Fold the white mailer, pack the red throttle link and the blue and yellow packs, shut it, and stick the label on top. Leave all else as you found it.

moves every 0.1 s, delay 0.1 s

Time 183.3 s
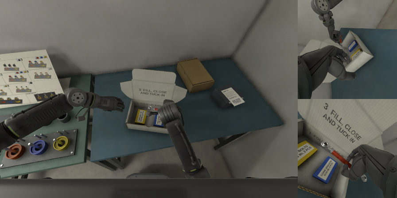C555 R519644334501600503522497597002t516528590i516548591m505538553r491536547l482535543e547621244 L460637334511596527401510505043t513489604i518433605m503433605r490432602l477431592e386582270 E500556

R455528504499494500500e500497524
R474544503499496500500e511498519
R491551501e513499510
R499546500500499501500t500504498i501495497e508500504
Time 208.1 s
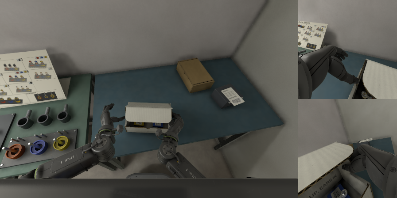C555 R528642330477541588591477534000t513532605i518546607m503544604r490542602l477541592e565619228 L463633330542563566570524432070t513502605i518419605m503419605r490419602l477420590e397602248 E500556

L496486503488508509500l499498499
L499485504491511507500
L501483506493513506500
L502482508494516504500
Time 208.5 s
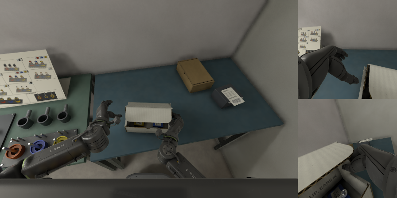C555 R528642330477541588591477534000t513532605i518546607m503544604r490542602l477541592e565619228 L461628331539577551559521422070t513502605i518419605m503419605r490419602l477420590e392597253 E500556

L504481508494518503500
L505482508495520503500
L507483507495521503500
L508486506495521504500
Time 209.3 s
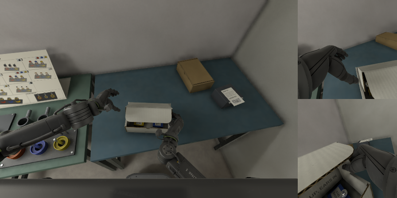C555 R528642330477541588591477534000t512532605i518546607m503544604r490542602l477541592e565619228 L466618334547586519515513402070t513502605i518419605m503419605r490419602l477421590e384581265 E500556

L542497497497519508500i500501500l500498499
L543498497496516508500t500495501i500503501m501501500
L540499497495512507500t500499500i500501500
L533502498492507507500t500497500i500502500m500501500
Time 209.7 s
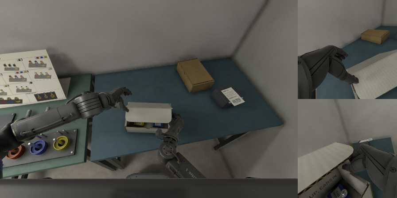C555 R528642330477541588591477534000t512532605i518546607m503544604r490542602l477541592e565619228 L479618333541591505491510401069t513501605i518420605m503419605r490419602l478421590e390584276 E500556

Rt499509497i499492497 L527505499488504507500t500493500i500504500m500502500
Rt500503499i500497499 L522509500484501507500t500502500i500499500m500501500
Rt500499500i500501500m500501500r500501500 L519511499482500506500e525496529
Rt500499500i500502501m500502500r500502500l500502500 L515511499485500506500m500499500e520493525
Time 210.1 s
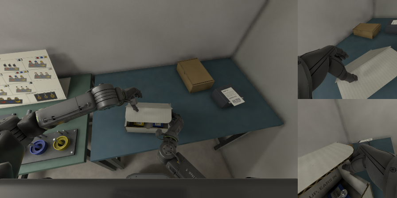C555 R528642330477541588591477534001t513532605i518546607m503544604r490542602l477541592e565619228 L490620332533594490484495401062t513497605i518423606m504421605r490419602l478420590e401587286 E500556

Rt499499500i500503501m500503500r500503500l500503500 L512510498491500505500t500499499i500502500m500503500r500502500l499502501e515492519
R500501499t499498499i500503500m500503500r500503500l500504500 L509508498498500503500i500504500r500504500e509495511
R501498496t499495499i499505499m500506500r500507500l500506500 L507507497503500502500t500497500i500504500m500505500r500504500l500503501e504497506
R504493484t500490500i500513498m500511501r500510500l499516500 L504506496507500501500i500499500m500501500r500504500l500502501
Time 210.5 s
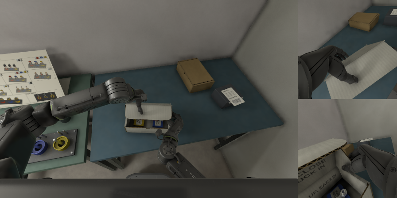C555 R528643329477542588591477535005t513530605i518549607m503546604r490545602l477543592e565619227 L494624331527593477485481403065t512500604i518423606m504423605r490421602l477422591e407585293 E500556

R507488474t500499500i500506499m500502501r500503500l500506500 L503506496508500502500t501492501i500502500m500502500
R509487473t500497500i500503499m500505501r500505500l500507499 L502504496506500501500t501488500i500505500m500502500
R510489479t500493500i500504499m500508500r500509500l501507500 L501502498t501492500i500504500r500504500l500504500
R507493488500500500500t500486500i500510499m500513500r500511500l500511500 Lt500493500i500503500m500503500r500506500l500506500
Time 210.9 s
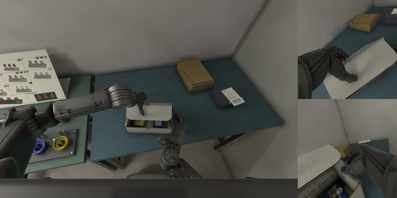C555 R530639322477542588591477535018t512525604i518557606m503553605r490552602l477554592e569617221 L495626331526595484485488402056t512494605i518426606m504426605r490425602l477424591e407585293 E500556

Rt500483500i500515500m500514500r500513501l499517500 Lt500504500i500498500m499500500r499500500l500499500
R501499499t500482500i500516500m500516500r500517500l500516499 Lt500505500m500499500l500498500
Rt500485500i500514500m500515500r500517500l500513497 Lr500497500
Rt500491500l501507498 Lt499503500l500499500
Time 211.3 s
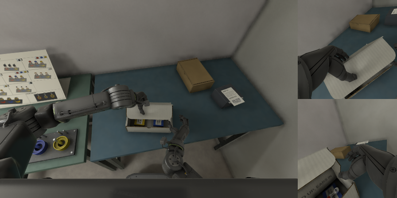C555 R532638320477542587591477535052t512506605i518572606m503571606r490569603l476573592e571616219 L495626331526595485485489402055t513494605i518427606m503427605r489427602l477425592e407585293 E500556

Rl500505498 Ll500499500
hold
Lt499500499l500499500
R501500500499499499500
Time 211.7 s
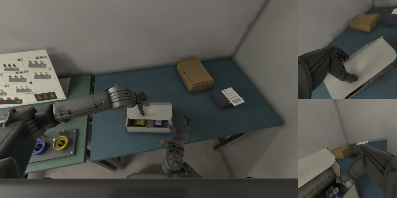C555 R532638320477542588591477535070t512497605i518580605m503580605r490581602l477581589e571616219 L495626331526595485485489402058t513497605i518426606m504426605r490426602l477425592e407585293 E500556

R504498499496497498500
R508497499493495497500 Lt499499500
R511496499489493495500 Lt499498500
R512496500487491494500
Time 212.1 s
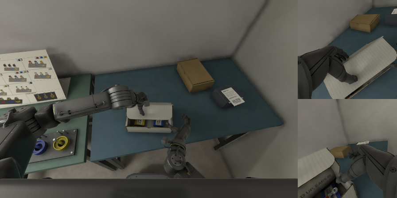C555 R533637320475547585589477539070t512497605i518580605m503581605r490581602l477582589e573615218 L495626331526595485485489402059t513497604i518426606m504426605r490426602l477424591e407585293 E500556

R512496500485489493500 Lt499498501
R512496501483488492500e530491512 Lt499498501
R511496501483487491500e531490517 Lt499497501
R510496501483487491500e531489520 Lt499497500
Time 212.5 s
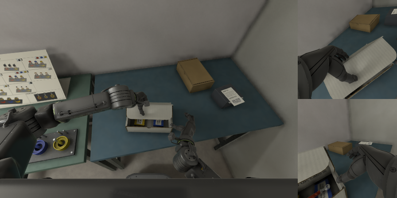C555 R537637320470563571581478554070t512497605i518581605m503581605r490581602l477582589e582612220 L495626331526595485485489402058t513497604i518426606m504426605r490426602l477424591e407585293 E500556

R509497501485487491500
R509497501487487491500
R508497501491487491500
R507497502494487492500 Lt499497500
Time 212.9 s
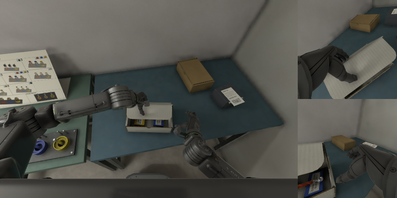C555 R540636320467579552569482570071t512497605i518581605m503581605r490581602l477582589e592608227 L495626331526595485485489402057t513496604i518426606m504426605r490426602l477424591e407585293 E500556

R506497505497485493500
R507497509498484494500
R506497514499482495500
R506497518500480495500
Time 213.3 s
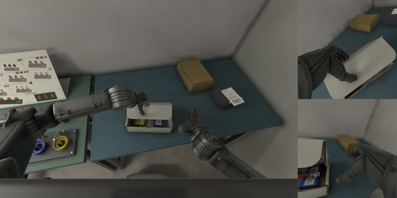C555 R543636321467585541553481582071t512497605i518581605m503581605r490581602l477582589e601603232 L495626331526595485485489402057t512495604i518426606m504426605r490426602l477424591e407585293 E500556

R505497521500479496500
R505497522500478496500
R504497522500478497500
R503498521501478496500
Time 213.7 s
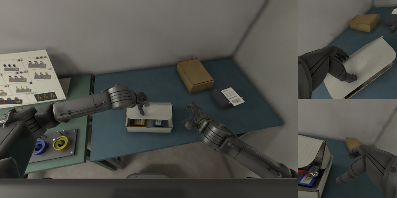C555 R545635328462587532529479593071t512497605i518581605m503581605r490581602l477582589e610594241 L495626331526595485485489402057t512495604i518426606m504426605r490426602l477424591e407585293 E500556

R502498520501479496500
R500498519501479496500 Lt500497500
R498499519501480496500
R497500519501480496500
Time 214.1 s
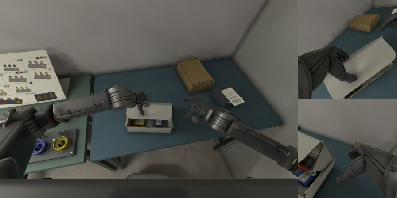C555 R545635335459589521502477597071t512497605i518581605m503581605r490581602l477582589e615586251 L495626331526595485485489402057t512495604i518426606m504426605r490426602l477424591e407585293 E500556

R495500519502480496500
R494500519502480496500
R492501518502480496500 Lt500498500
R491501518503480496500
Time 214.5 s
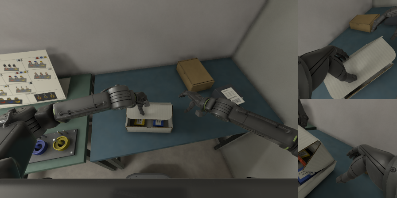C555 R544635342460591513476476594071t512497605i518581605m503581605r490581602l477582589e616580262 L495626331526595485485489402056t512495604i518426606m504426605r490426602l477424591e407585293 E500556

R490501516503480497500e493467545
R491501515503481497500e489462547
R495501514503484496500e488468539
R494501513503486495500e487487526
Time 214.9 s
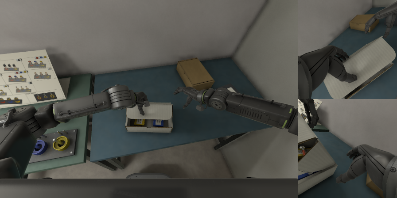C555 R541636348461592506453475584071t512497605i518581605m503581605r490581602l477582589e614569277 L495626331526595485485489402057t512495604i518426606m504426605r490426602l477424591e407585292 E500556

R492501511503486496500e488508512
R490501509502483497500
R488502509502481497500
R486502509503479496500 Lt501498501
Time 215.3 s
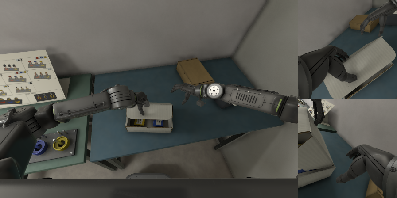C555 R539637353465594502437475573071t512497605i518581605m503581605r490581602l477582589e610568284 L495626330526595485485489402056t512495604i518426606m504426605r490426602l477424591e407585292 E500556

R485503509504479496500 Lm500501500
R484504509504478496500
R482505508504478495500
R481505508504479495500 Li500501500r500505500l500505500
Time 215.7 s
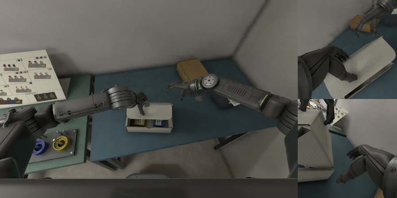C555 R534639356470595497419476553071t512497605i518581605m503581605r490581602l477582589e602575288 L495626330526595485485489402056t513495605i518426606m504426605r490426602l477424591e407585292 E500556

R480505507504481496500 Lt500494500i500503500m500502500l500505500
R480507506503484496500 Ll500503500
R479509504502487497500 Lr500501500l499499499
R479510502502491498500 Lt500494500i500502500m500502500l499498498
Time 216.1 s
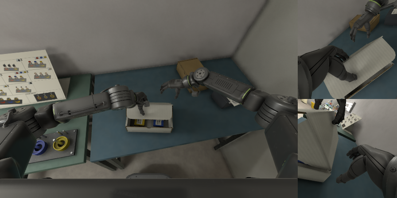C555 R527641359476597494407479530071t512497605i518581605m503581605r490581602l477582589e592578295 L495626330526595485485489402054t513494605i518428606m504426605r490428602l478431593e407585292 E500556

R478514501501494498500e473506512 Lm500503500l499498498
R476523499501497499500e471510509 Li500503500l499500498
R476529499 Lt500496500i500502500m500502500
R483522498 Lt500498500i500501500r500501500
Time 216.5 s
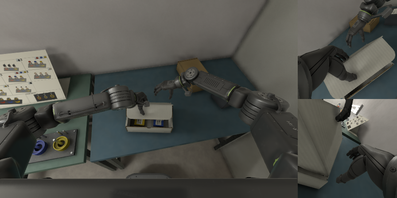C555 R519647360479597493404481521071t512497605i518581605m503581605r490581602l477582589e582581300 L495626330526596485485489402053t513493605i518428606m504427605r490428602l477431592e407585292 E500556

Lt500499500i500499500
Lt500499500m500501500r499500500
R501500498 Lt500500499
hold
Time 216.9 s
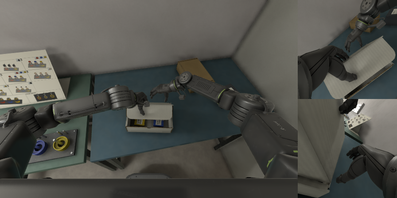C555 R515652360479598493404481521071t512497605i518581605m503581605r490581602l477582589e577584300 L495626330526595485485489402054t513494605i518428606m504427605r490428602l477431591e407585292 E500556

Lr501500500
Lm500501500
Lt500500501
R498500498500499500500 L501501497502499500500
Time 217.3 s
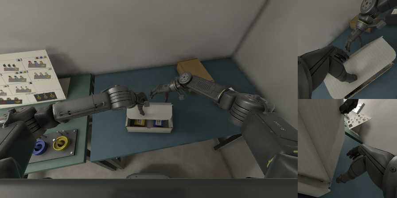C555 R515653360479598493404481521071t512497605i518581605m503581605r490581602l477582589e577584300 L495626330526595485485489402055t513495604i518428606m504426605r490427602l477431591e407585292 E500556

R490502494500494500500 L503504493508496500500t500499500m500501500
R484505490500489500500 L505507488514492500500r499501500l500496500
R485506487500490500500 L507508487519491500500t500493500i500503500m500502500r499505500l500500501
R492504487 L510508489522493500500t501492501
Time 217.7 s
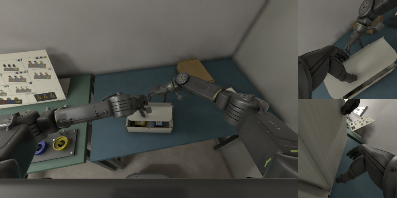C555 R512654358479597492403481513071t512497605i518581605m503581605r490581602l477582589e574584301 L496628328526596497491499400055t512495604i518428606m504427605r490427602l477428591e408588290 E500556

R498502490 L513508493523496500500t500491500i500504500m500503500r500501500l500503500
L515508495524498500500t501493500i500504500m500504500r500501500l500503500e513519490
L514509496524499500500t501494499r501502500l500503500e513520486
Rt503502500 L511511495524499501500t502494499i500505499m500504499r500501500l500503500e512526476
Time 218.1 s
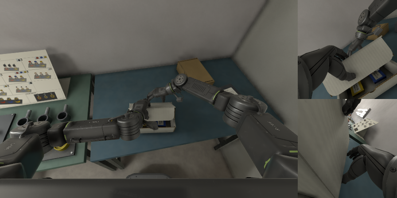C555 R511655356480598491402481510071t510497604i518581605m503581605r490581602l477582589e574585301 L500630327526593525496527404046t511489605i518431606m504430606r489430602l477432592e411596286 E500556

L507513494524499501500t502494499i500506499m500504499r500501500l500503500e511530465
L505515492524499501500t502494500m500504500r500501500l500503500e510530459
Rt504502500 L503516491524499501500i500505500l500503500e510527456
L502516492522499501500t503494500m500503500l500503500e510523460
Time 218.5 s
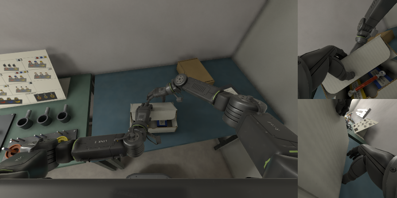C555 R511655356480598491402481510071t511497604i518581605m503581605r490581602l477582589e574585301 L502634326525582551497554416039t512486604i518435605m504434605r489431602l477436592e415605275 E500556

L502512494515500501500r500501500e508515473
Rt505501501
Lt502498500i500502500m500501500
Rt505502501 Lt502500500i500501500
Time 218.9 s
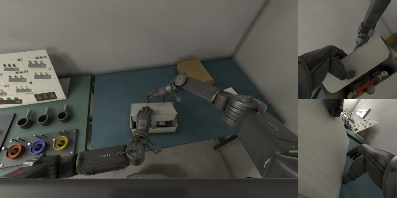C555 R511655356480597491402481510071t511497604i518581605m503581605r490581602l477582589e573585301 L502637325524573564496567426036t512484604i518436605m504435605r490432602l477438592e417611264 E500556

Rt505502501 Lt502501500
L501502500501499500500i500501500m499500500
Rt505503501 L501505496502499500500t500499500i500501500m499500500
L502509492502499501500t500496500i500502500m500501500r500504500l500499500e506506489
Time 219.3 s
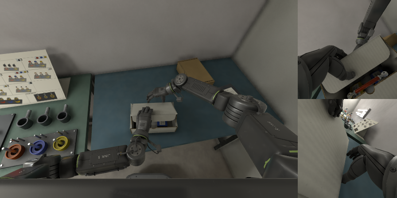C555 R511655356480598491402481510071t512497604i518581605m503581605r490581602l477582589e573585301 L502637325523573565497567426039t512486604i518435605m503435605r490432602l477438592e417611264 E500556

Rt505503501 L501510491499499501500t501492500i500504500m501502500r500508500
Rt505502500 L500509492494499501500
Rt505502500 L499506494488499501500m500503499r500501499
L499505495484499502500t500495500i500503500m500502500r500501499e502502495
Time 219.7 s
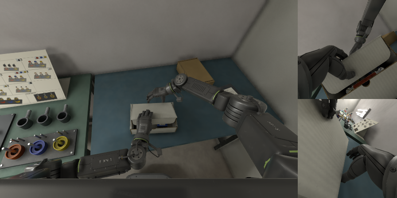C555 R510655356480598491402481510070t513498605i518581605m503581605r490581602l477582589e573585301 L502640322522575563497565424037t513485605i518436605m504435605r489436603l477437592e418613261 E500556

L499503493485499502500t500499500i500501500m500501500r500501500e503503492
Rt503501500 L499503491488500501500t499500500i500499500m500499500r500500501e503503490
Rt502501500 L500504490489500501500t499500500i500499500l500499500
Rt500501500 L500506492488500500500r500501500
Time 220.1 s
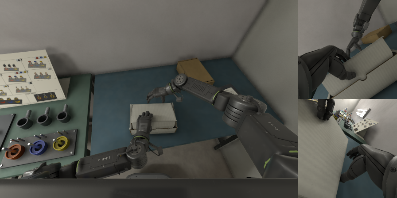C555 R510655355480597491402481510069t516499605i518581605m503581605r490581602l477582589e573586301 L502642319520585549496551414042t512488605i518434606m504432605r489433603l477437592e419614258 E500556

Rt497499500 L501510492488500500500t500500499i500499500m500501500r500500499l500498500
Rt496498500 L500513493490500500500t500504500i500496500m500497500r500497499l500496500
L500514494t500504500m500497500r500497500
L500514495497500500500i500498500
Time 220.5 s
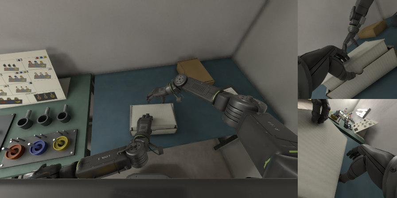C555 R510655355480597491402481511070t513498605i518581605m503581605r490581602l477582589e573586301 L502646316519591538496539408045t512489605i518431606m504430605r489432602l477434592e419614257 E500556

L500514497
L500513498
L500512499r500501500
L500509499m500501500
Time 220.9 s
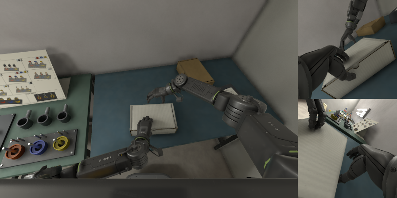C555 R510655356480597491402481511070t513498605i518581605m503581605r490581602l477582589e573586301 L502650315519591537496538408048t512490605i518430606m504428605r489430603l477433592e420615256 E500556

L500506499
hold
hold
R500498500 L500501500499500500500m500502501r500502500
R502491505 L500494500m500503501
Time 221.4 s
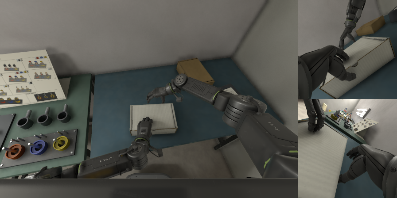C555 R510655356480598491402481511070t513498605i518581605m503581605r490581602l477582589e573586301 L502652315519591537496538408049t512491605i518430606m504428605r490429603l477433592e420615255 E500556

R505480510 L500485499
R511466509 L501473496l500499500e500501496
R516457505501501500500t500502500i500498500m500498500r500498500l500498501 L498465493r500499500l500496500e501503486
R526458498503505502500t500508500i500492500m500492500r500492500l500493503e543478493 L486464494t501500500m500500499e494501477
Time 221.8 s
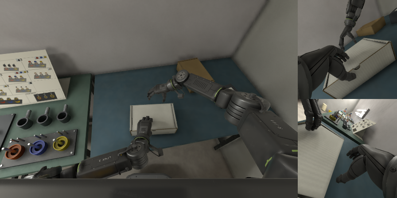C555 R512649358480597491402481511070t513498605i518581605m503581605r490581602l477582589e576583302 L502648315519591536496537407047t512491605i518430606m504431606r490431603l477433592e420615255 E500556

R534466493506510504500t500511500i500489500m500488500r500488500l500489503 L470469496e479494479
R541479489508515506500t500511500i500489500m500488500r500488500l500488502 L455482498
R545488487509518507500t500508500i500496500m500495500r500495500l500495500 L446494499
R547495487509519507500t500503500i500496500m500496500r500497500l500497499 L442503500
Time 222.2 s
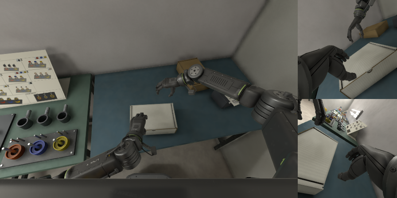C555 R523636357476597500405476519049t513508605i518570605m503569606r490569602l477570592e593576296 L493637314519591536496537407047t513491605i518430606m504431605r490430603l477429592e413613248 E500556

R548499486509518507500t500498500i500499500m500499500 L441507500
R549501486509518507500t500503500i500497500m500498500 L441508499e451460491
R549502486509518507500t500501500i500499500 L442508499e454456492
R549503487510519507500t500503500i500498500 L442507499e459454493
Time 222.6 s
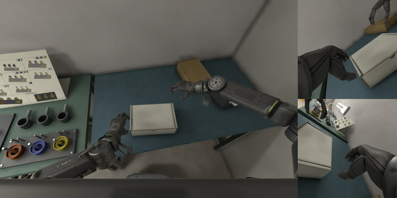C555 R540635353469594517414465537043t513511605i518566606m503566606r490566602l477567591e609576279 L472638314519591536496537407047t513491605i518430606m504431605r490430603l477429592e395601244 E500556

R548503487510519507500t500501500i500499500 L445505499e465455493
R548504487510519507500 L462502499
R548504488510519506500 L481501499
R549505488510519506500e499525447
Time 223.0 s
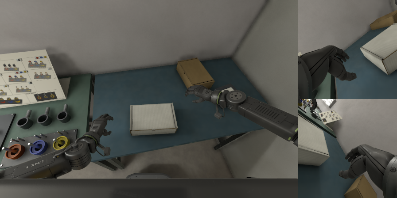C555 R557635349468588536428453551039t513513605i518565606m503565606r490566602l477567591e617578262 L454640315519591536496537407047t513491605i518430606m504431605r490430603l477429592e381585242 E500556

R549506488510519506500e490532445
R550506487510519507500e481537446
R550507487510519507500e472539449
R550507487510520506500e465540455
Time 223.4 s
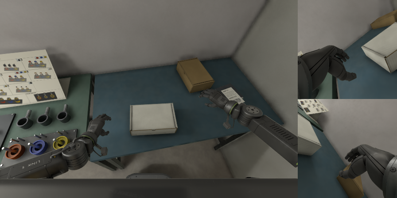C555 R574636346471580553445441558039t513513605i518565606m503565606r490566602l477567591e615588243 L452641315519591536496537407047t513491605i518430606m504431605r490430603l477429592e381584242 E500556

R550508487510520506500e459540463
R550509488509520506500e457537472
R549509488509520507500
R548509489510520507500
